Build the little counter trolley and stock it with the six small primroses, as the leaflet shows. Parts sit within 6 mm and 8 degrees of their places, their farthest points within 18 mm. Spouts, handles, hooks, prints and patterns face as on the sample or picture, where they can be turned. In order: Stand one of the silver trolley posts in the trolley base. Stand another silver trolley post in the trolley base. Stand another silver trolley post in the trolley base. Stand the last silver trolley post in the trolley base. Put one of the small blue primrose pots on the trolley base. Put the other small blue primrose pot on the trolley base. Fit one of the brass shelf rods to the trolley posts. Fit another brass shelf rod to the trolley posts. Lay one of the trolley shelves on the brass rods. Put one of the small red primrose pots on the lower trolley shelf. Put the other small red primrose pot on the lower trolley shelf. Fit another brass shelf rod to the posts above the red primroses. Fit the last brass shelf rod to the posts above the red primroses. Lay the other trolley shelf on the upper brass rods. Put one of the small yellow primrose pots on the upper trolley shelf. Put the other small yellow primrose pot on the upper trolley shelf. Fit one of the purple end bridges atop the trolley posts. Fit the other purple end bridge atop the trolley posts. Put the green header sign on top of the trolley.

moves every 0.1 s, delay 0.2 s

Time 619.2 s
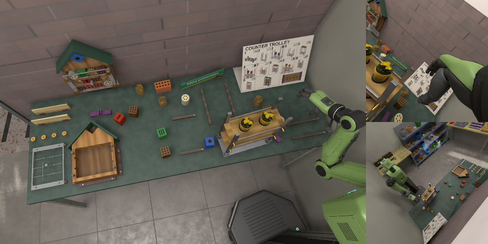C567 R633741374487594533454465582069t513504624i521588626m504588625r490535561e661770311

hold
R501504501500500499500t502508500i502496500m502493500r500505505
R503510502499500498500t502513500i502491500m502488500
R506520503498501496500t501512500i502490500m502488500
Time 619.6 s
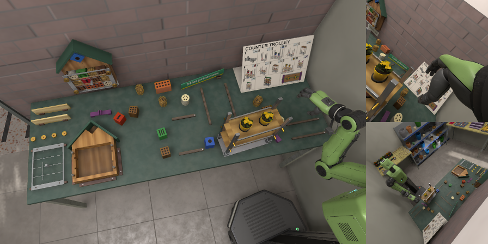C567 R633742374487594533454465582068t513505624i521588626m504588625r490535562e661770310

R508529505497501495500t500511500i501489500m500488500r500501501
R510538506496501493500t500508500m500495500
R511544506496501493500t500502500i500494500m500496500
R512548506496500493500t500502500i500496500
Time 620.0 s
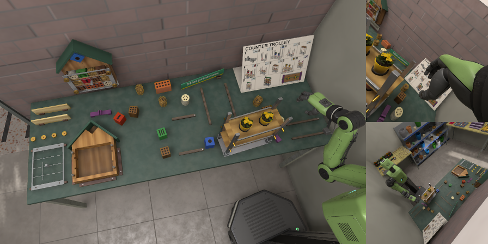C567 R636752375493595529453471583039t515520624i524575626m506572626r490540566e668774305

R511549505496500493500i500497499m500498499
R509550503496500494500t501506499i500495499m500496499r500500498
R507550502496500495500t500501500i500499500m500499500r500500499
R505550502496499496500t500504500i500498500m500498500r500500499
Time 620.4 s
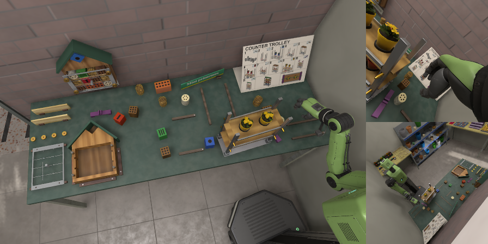C567 R641772377504597523451482585032t515523624i524570625m506570625r490540566e676778296

R502550501496499497500t500499500i500502500m500502500r500500501
R498550499496499498500t500499500m500502500
R494549498496499500500
R488546498497499501500
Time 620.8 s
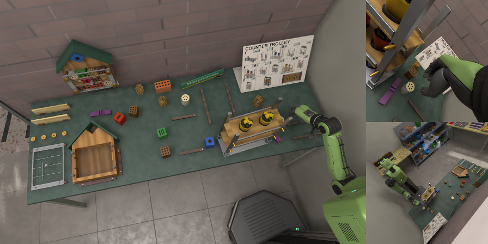C567 R643791377508598517449489586027t515526624i524568625m506568625r490540565e680779291

R484542498497499503500
R481532499498500503500
R481522499499500504500
R485513499
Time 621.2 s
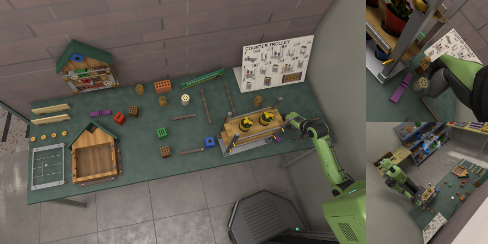C567 R637813376506599511448494585031t515524624i524570625m506570625r490540566e676779285

R490507499500500502500
R495502500500500501500
hold
hold
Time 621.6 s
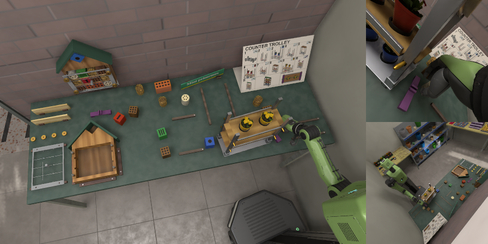C567 R632818376502599511448492585031t515524624i524570625m506570625r490540566e674779285

hold
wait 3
R500505500
R500511500
R500519501
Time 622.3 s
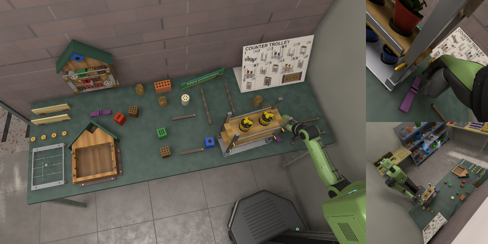C567 R632819376502599511448492585031t515524624i524570625m506570625r490540566e674779285

R500525501
R500524501
R500520501500500500500
R500517501
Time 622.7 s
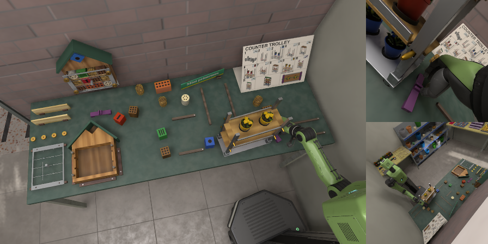C567 R632828377503599511448492585031t515524624i524570625m506570625r490540566e674779285

R500515500
R500512500
R500509500
R500504500500500500500
